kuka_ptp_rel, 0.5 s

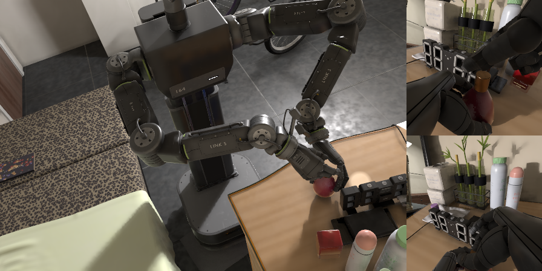R joints 84 4 -79 76 54 -49 92, 593 197 123, -4 70 -71, 100 5 0, 23, tips 16 15 105, 18 64 105, 4 37 96, -8 27 59, -16 27 61. L joints -66 131 44 117 20 -49 166, 591 191 36, 49 -55 -68, -74 -67 0, 52, tips 13 -9 105, 18 -72 105, 4 -75 105, -10 -71 102, -23 -69 92. Torso joints 772. Camera 1034 -151 917, -65 9 -75, 33 93 -18

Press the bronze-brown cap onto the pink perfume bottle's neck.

R: PTP_REL {A1 1.67, A2 1.82, A3 -0.43, A4 1.54, A5 2.01, A6 -0.19, A7 -0.06}
R: GRIP(21.4)
R: SET_middle({middle_x 0.2, middle_y -1.7, middle_z -1.8})
L: PTP_REL {A1 0.11, A2 -0.07, A3 -0.02, A4 0.06, A5 0.07, A6 0.03, A7 -0.07}
L: GRIP(37.2)
